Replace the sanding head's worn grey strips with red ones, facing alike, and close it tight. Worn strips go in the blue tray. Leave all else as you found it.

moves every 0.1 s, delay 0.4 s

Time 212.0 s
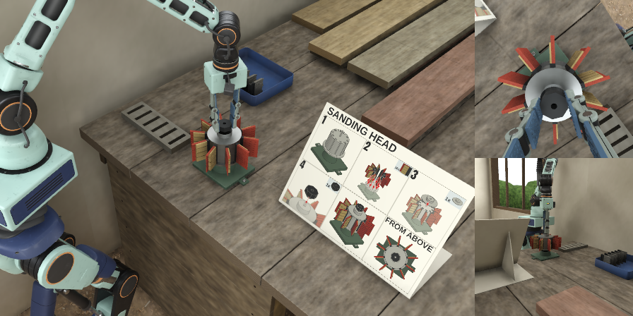C543 R499732538502600500404502471036e421622531

R500501500500559501500
R499501500500558501500
R499501500499551501500
R499501500498541501500
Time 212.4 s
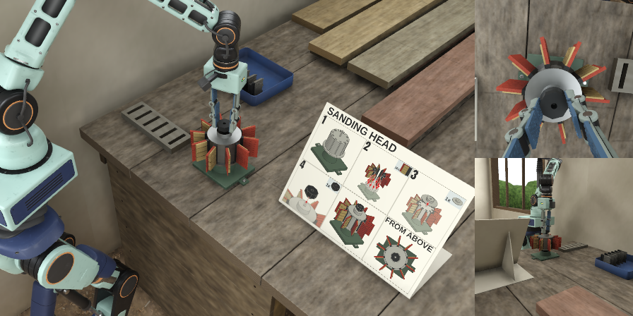C543 R499732538501600499412501547036e420625538

R500500500499523500500
R500500500500509500500
hold
hold
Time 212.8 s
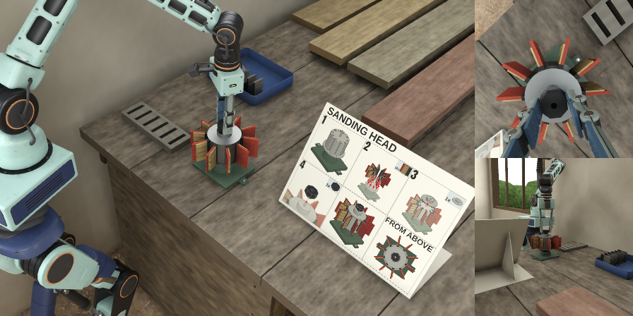C543 R499732538500600500472500596037e419629545

R500500500500503500523
hold
hold
R500501500500501500500
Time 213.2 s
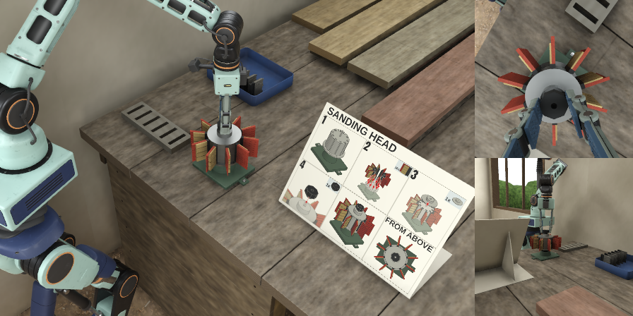C543 R499732538500600500490500600037e419630547

hold
R500500500
R501496499
R501489500
